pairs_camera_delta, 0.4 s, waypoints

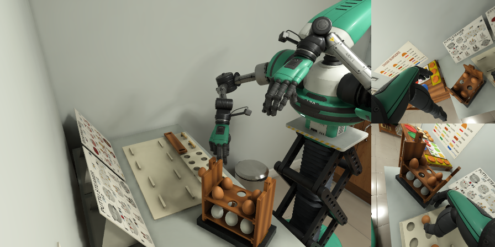R 164 140 1149, 14 89 42, -36 45 -82, 51, tips 15 14 124, 24 80 125, 6 80 125, -10 40 66, -21 39 59. L 275 -55 799, 4 89 45, 84 -27 47, 96, tips 15 12 123, 21 -106 124, 4 -106 125, -13 -107 122, -28 -104 102. Base. Camera 829, -4 -89 -44

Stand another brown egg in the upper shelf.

R: position x=-85 y=+37 z=+131 rotation rx=+0.9 ry=-1.4 rz=+5.3 grip=-1 thumb thumb_x=+0 thumb_y=+0 thumb_z=+0 index index_x=+0 index_y=+0 index_z=+0 middle middle_x=+0 middle_y=+0 middle_z=+0 ring ring_x=+0 ring_y=+0 ring_z=+0 little little_x=+0 little_y=+0 little_z=+0 | L: position x=+0 y=+0 z=+0 | base forward=+0 left=+0 turn_left=+0.0
